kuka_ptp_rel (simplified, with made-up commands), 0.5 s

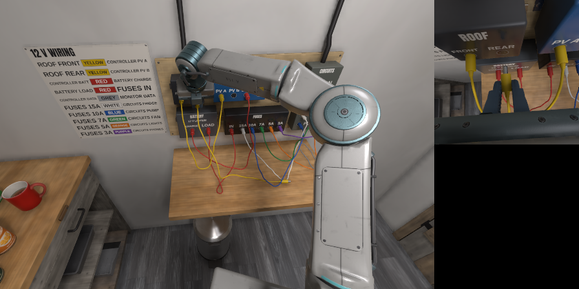R joints 1 45 76 78 112 -70 -125, 581 395 1202, 47 18 -86, 35 -94 0, 15. Torso joints 560. Base. Head 15 43. Camera 4 171 1577, 71 18 -68, 25 -97 0

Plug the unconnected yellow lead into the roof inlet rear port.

PTP_REL {A1 -0.67, A2 0.58, A3 -0.38, A4 -1.39, A5 -0.20, A6 -0.27, A7 -0.77}
GRIP(0.0)
